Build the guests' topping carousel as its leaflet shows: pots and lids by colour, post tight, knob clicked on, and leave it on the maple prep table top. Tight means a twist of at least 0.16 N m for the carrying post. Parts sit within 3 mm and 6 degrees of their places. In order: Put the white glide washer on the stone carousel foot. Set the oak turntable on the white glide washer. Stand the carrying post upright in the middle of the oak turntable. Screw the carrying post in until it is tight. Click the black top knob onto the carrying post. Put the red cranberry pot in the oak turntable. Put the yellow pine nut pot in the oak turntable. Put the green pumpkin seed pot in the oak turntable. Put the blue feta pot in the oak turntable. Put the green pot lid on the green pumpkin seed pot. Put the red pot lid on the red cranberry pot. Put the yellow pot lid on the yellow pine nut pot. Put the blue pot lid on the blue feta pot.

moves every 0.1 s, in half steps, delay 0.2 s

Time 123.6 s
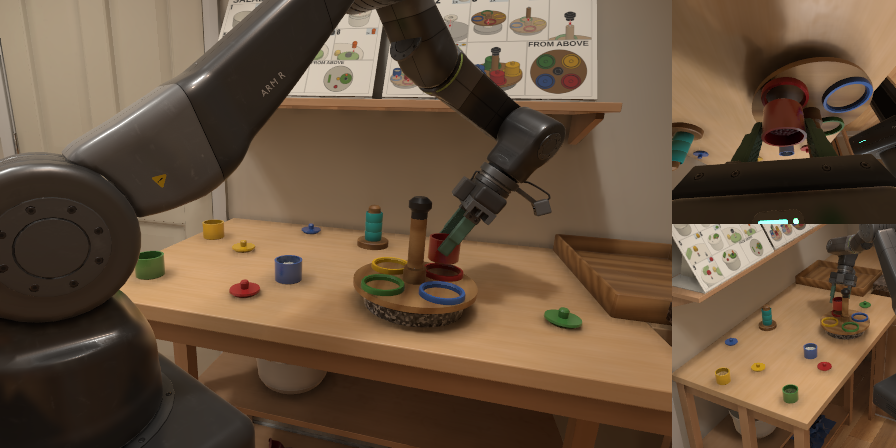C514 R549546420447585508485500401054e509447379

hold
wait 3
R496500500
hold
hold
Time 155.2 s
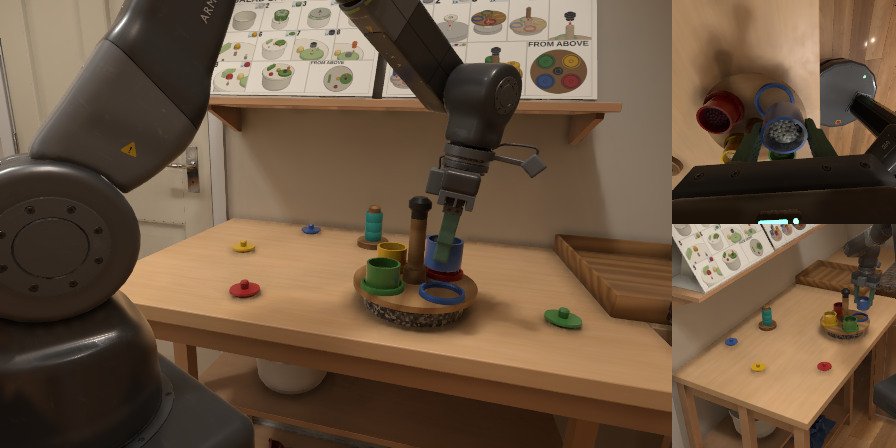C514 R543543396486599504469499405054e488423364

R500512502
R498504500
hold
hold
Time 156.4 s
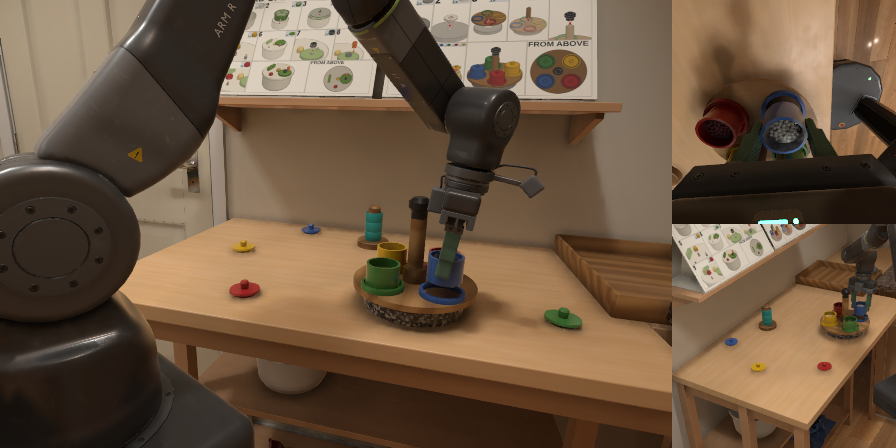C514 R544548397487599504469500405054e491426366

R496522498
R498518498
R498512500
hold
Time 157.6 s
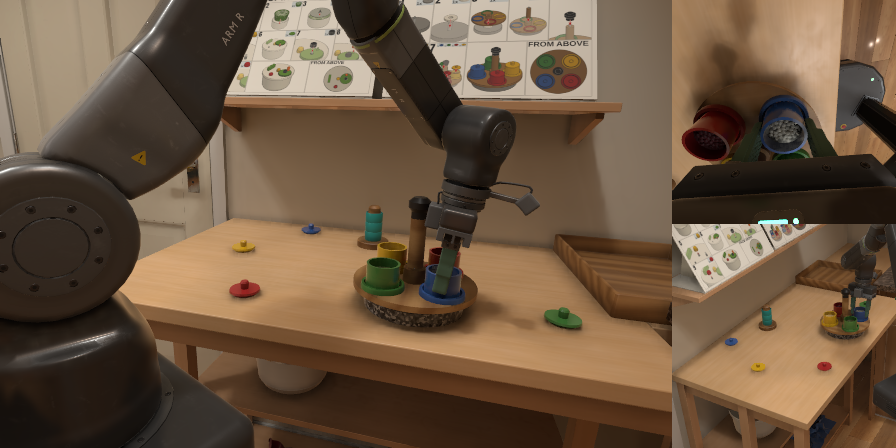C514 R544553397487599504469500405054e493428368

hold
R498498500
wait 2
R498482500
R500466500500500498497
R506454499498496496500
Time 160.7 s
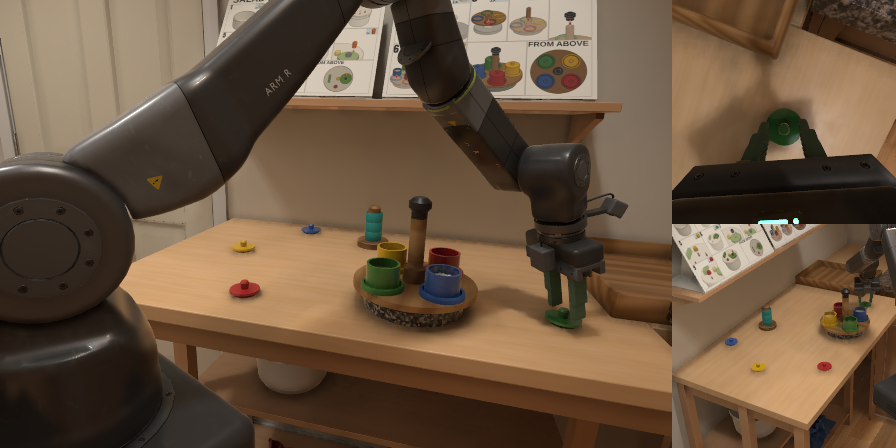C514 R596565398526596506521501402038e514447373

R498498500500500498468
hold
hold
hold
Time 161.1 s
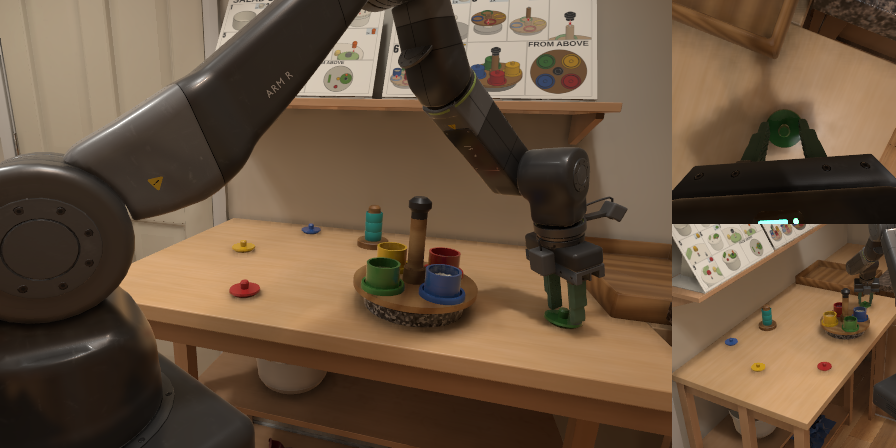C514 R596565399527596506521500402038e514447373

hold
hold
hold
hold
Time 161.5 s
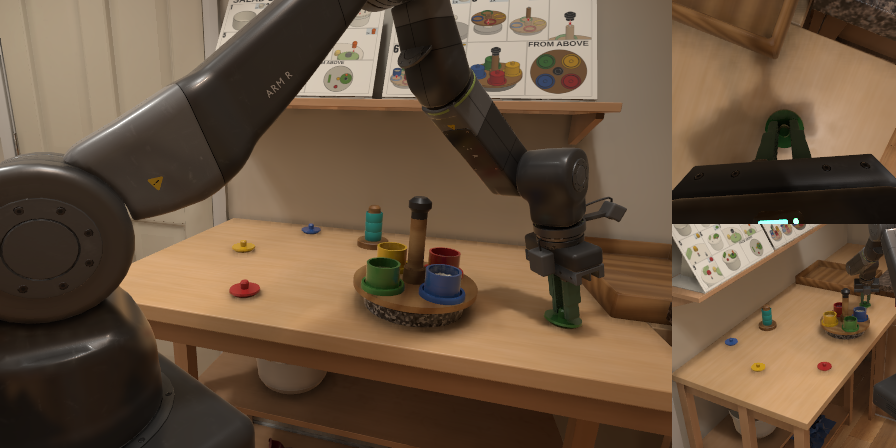C514 R596565399527596506521500402014e514447373

R496482500500498500493
R496460500500494500500
R492432503500488500500
R483414506500482500500
R462412514500480500500
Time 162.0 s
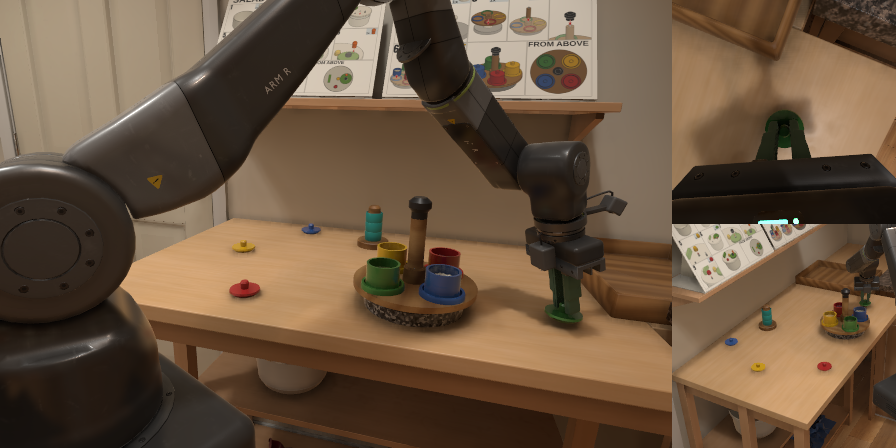C514 R596560399527596507524500403014e511443371

R440424516500480500500
R417444508500480500500
R400462494500478502500
R391474483500480502500
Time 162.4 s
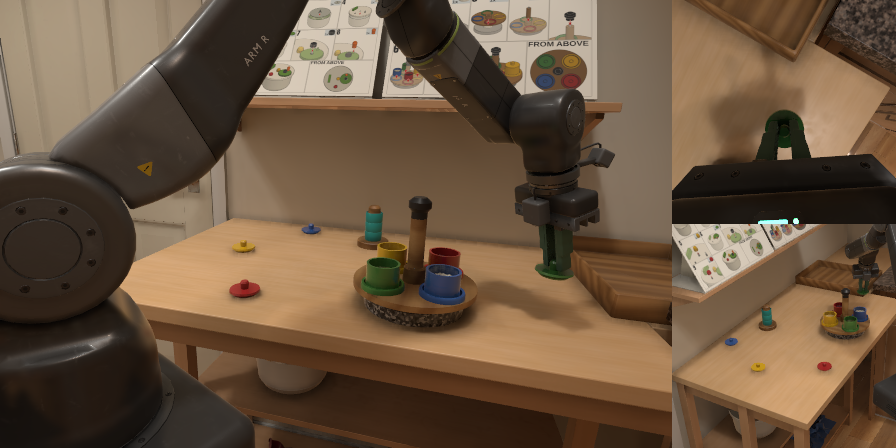C514 R586542402526596511538500408014e499431366

R390482475500482500500
R390486469500482500500
R390486469500484502500
R390486477498486502500
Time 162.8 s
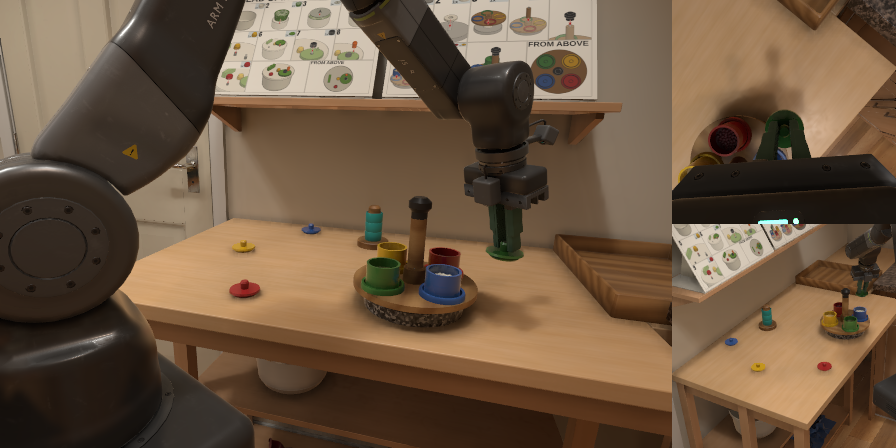C514 R563537398524596515552500414014e483419359

R389486487498486500500
R393488508500486500500
R399490528500488502500
R418502542500490502500
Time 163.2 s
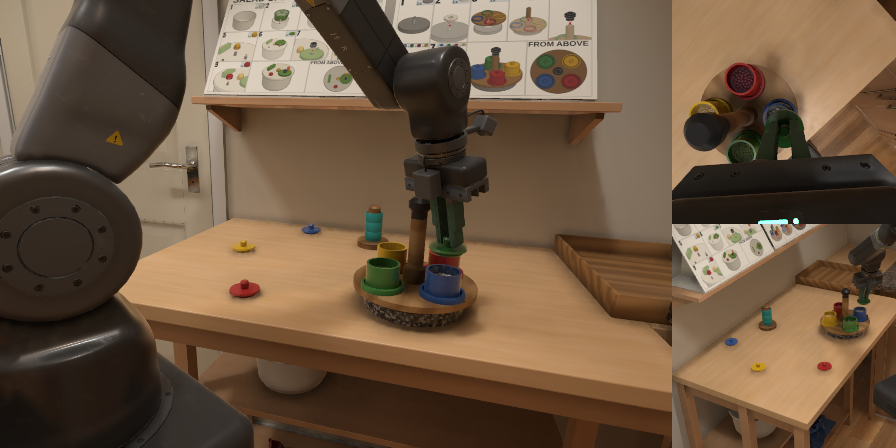C514 R539534394522596517561500421014e467412352

R440514542502492500500
R465520529
R487520515500498502500
R498512504500498502500
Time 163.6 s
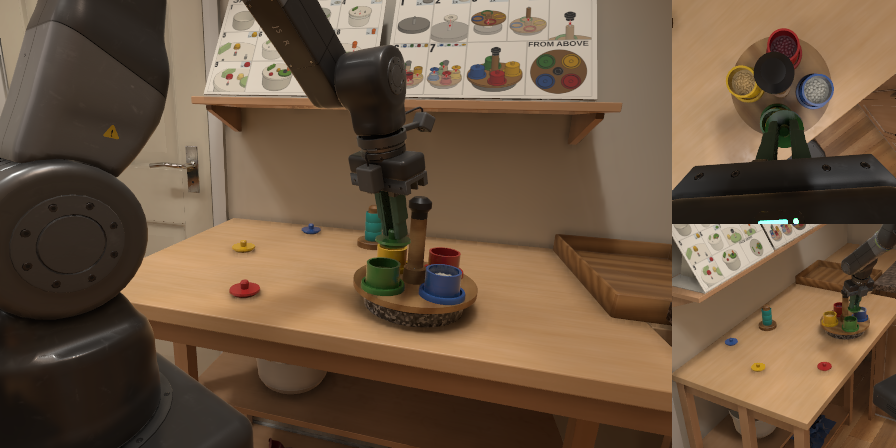C514 R522536403521596519566500425014e462412353

R500504500
hold
hold
R500508500
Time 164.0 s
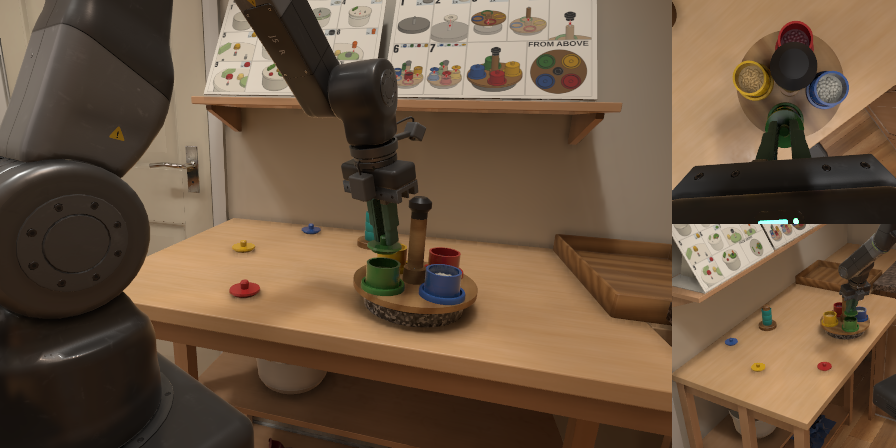C514 R522538404520596519567500426014e463412355

R500518500
R500524500
R500526498
R498522498
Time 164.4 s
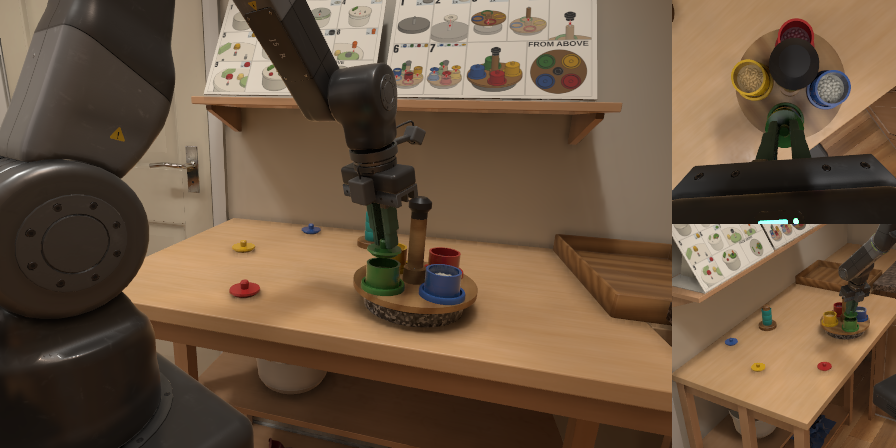C514 R522541404520596519567500426014e465413358

R498514500
R498508500
hold
hold
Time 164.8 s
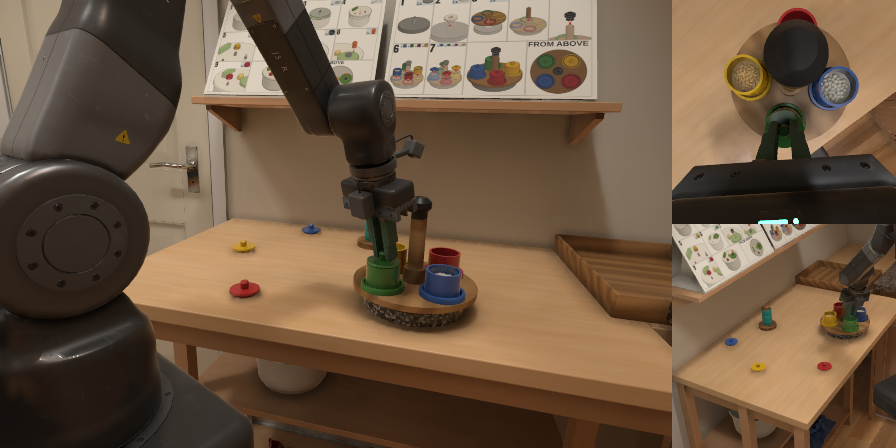C514 R522545404520596519567500426014e467414360

R498500498500500500515
hold
hold
hold
hold
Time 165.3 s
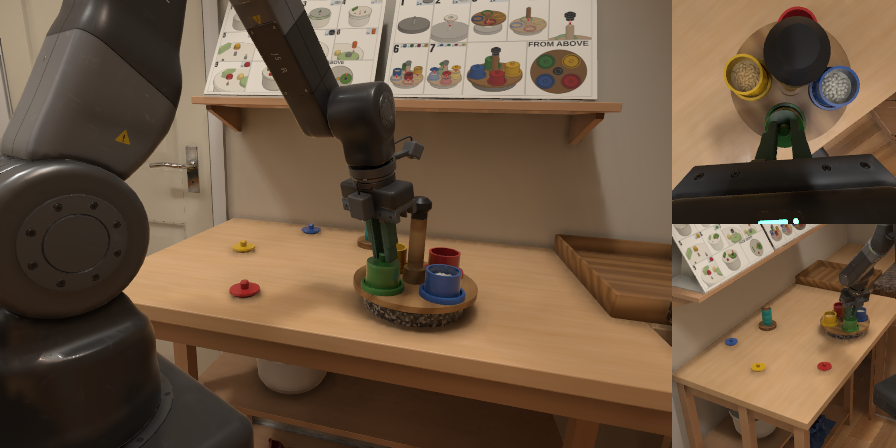C514 R522545404520596519567500426029e466414360

hold
R500486500
R498470500
R484462500498496504500
R467466505493492505500
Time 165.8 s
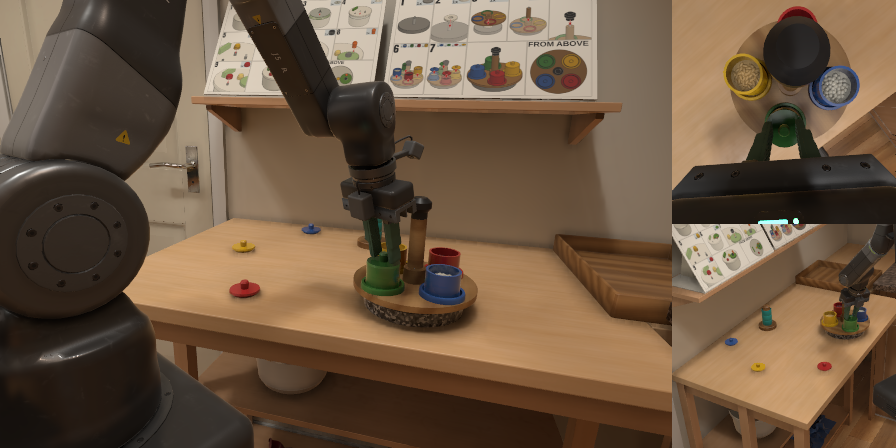C514 R522543404520596519567500426029e465413358

R443484511491490507500
R418504516489488511503
R402516519487486513500
R396520520487486513504
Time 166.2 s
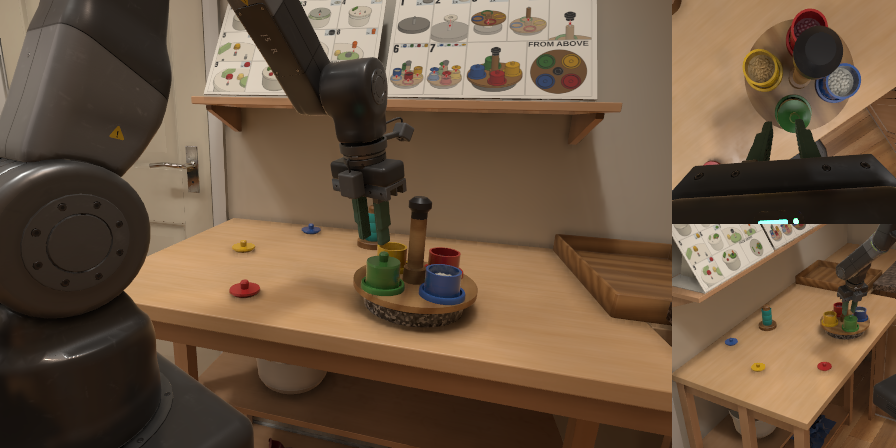C514 R510539406513598514572500431029e459412356

R394520520487486511500
R394520520487484513500
R394522520487484513500
R396522520487486511500
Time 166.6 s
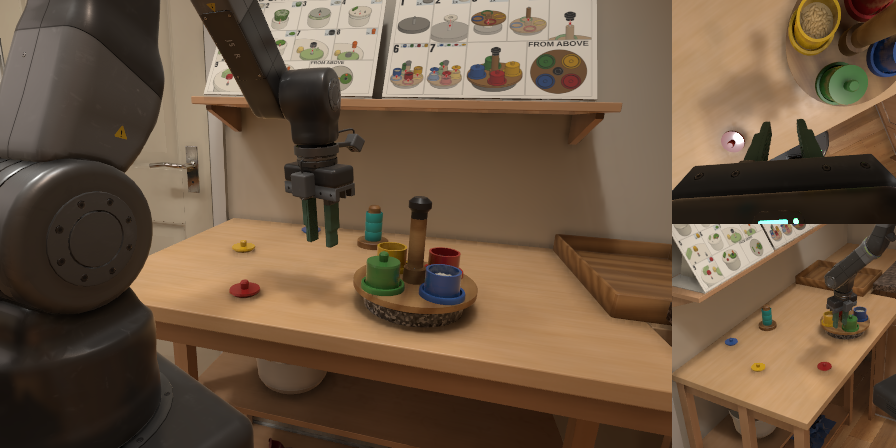C514 R490543410505600506578499438033e453412360

R402524517485486511503
R412528516487486511500
R437538512489488509500
R459546504491492507500
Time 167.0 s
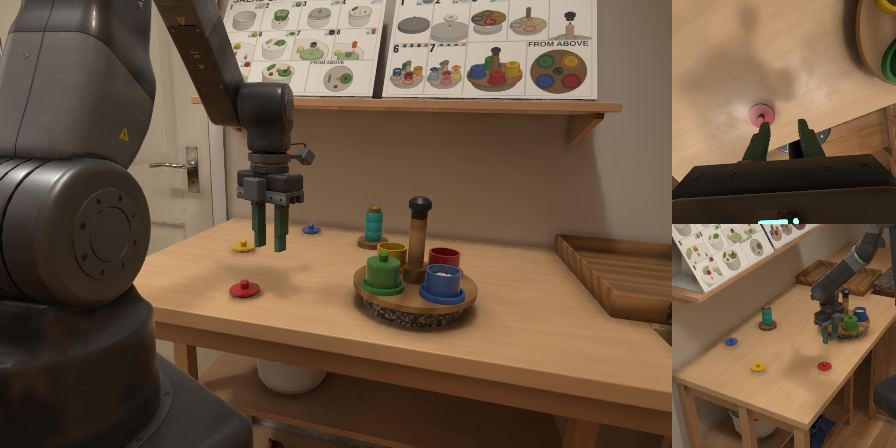C514 R468548415498600495585499447036e447415369

R482540502493494505500
R494526499496496504500
R500512498
R500504498
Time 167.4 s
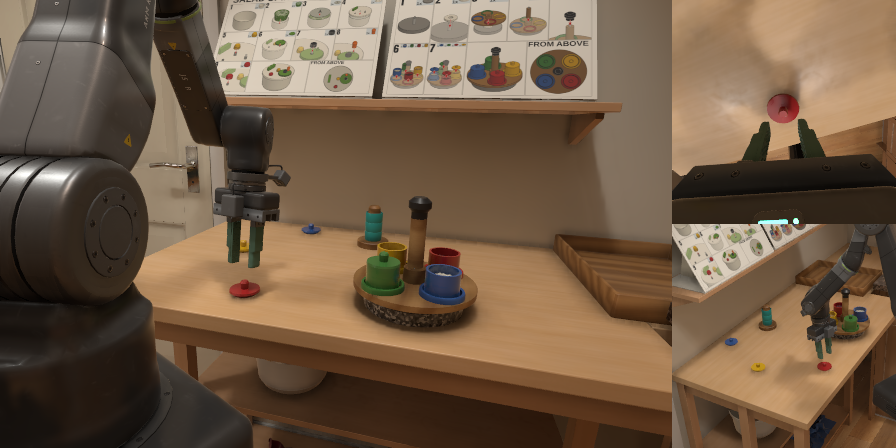C514 R460556416494599488588500453036e446420379

hold
hold
hold
hold
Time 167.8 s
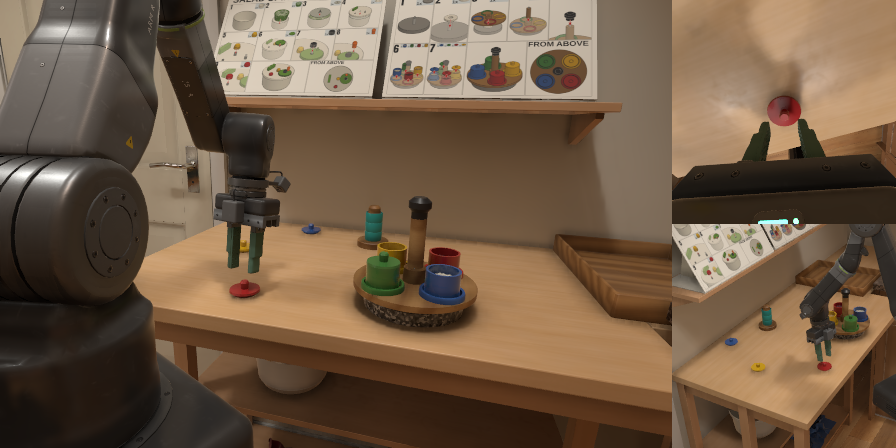C514 R460558416494599488588500453036e446420379

R502498496
hold
R502500498
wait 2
R500498498
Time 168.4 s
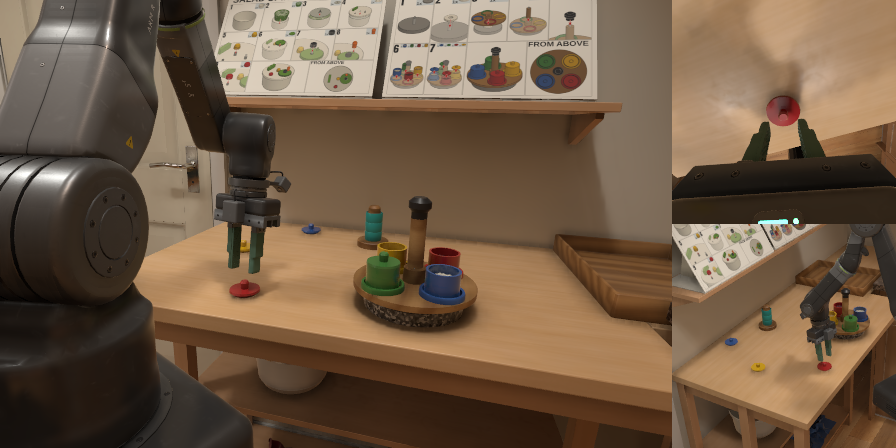C514 R461558416494599488588500453036e446420379

R500502498
R500512498
R500522498
R500530498
R500528498
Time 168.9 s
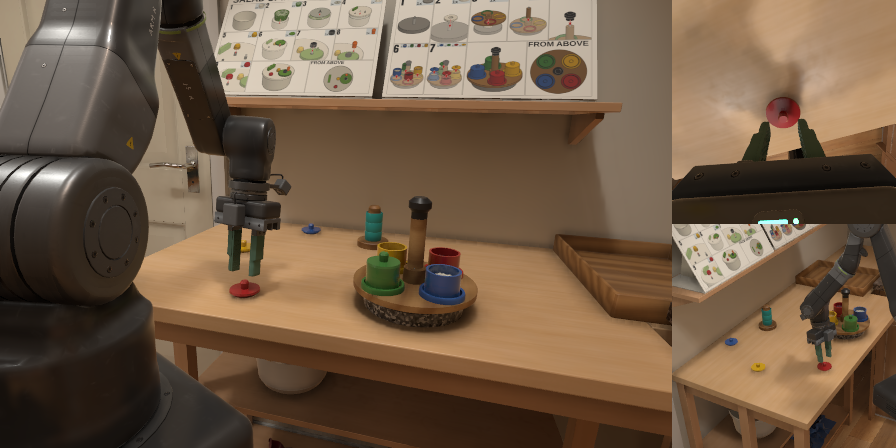C514 R461560416494599488588500453036e446421382

R500520498
R500512498
R500504498
hold
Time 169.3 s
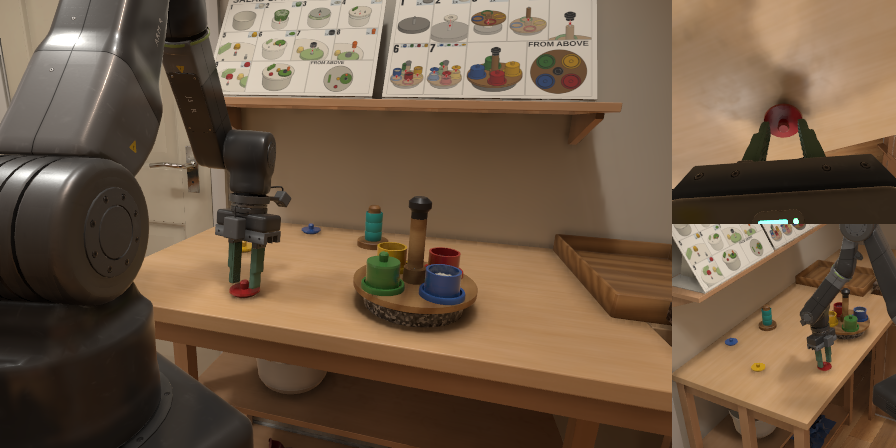C514 R461565416494599488588500453036e446424386

R500498498500500500470
hold
hold
hold
hold
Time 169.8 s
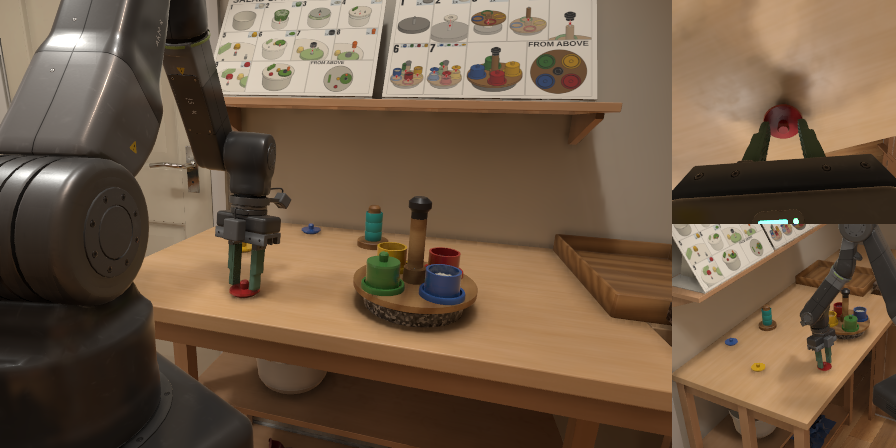C514 R461565416494599488588500453016e446424386

hold
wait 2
R500482498
R502464498
R511440495
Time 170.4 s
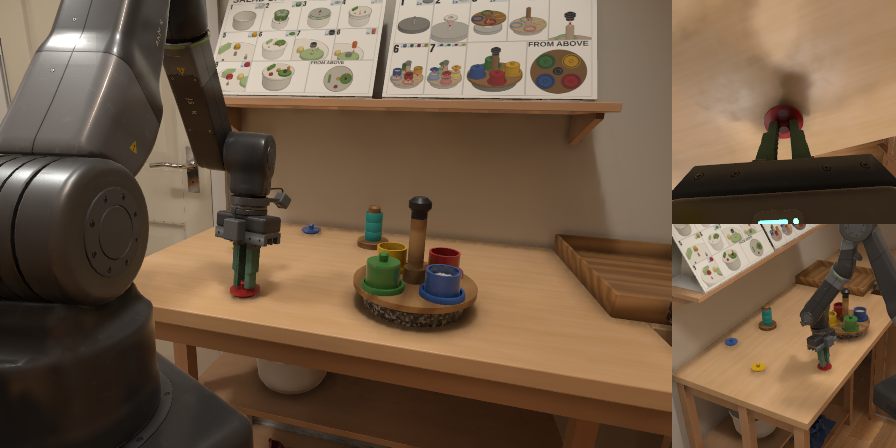C514 R461564416494599488588500453014e446423385

R523424492
R547432490
R571452491
R590468501
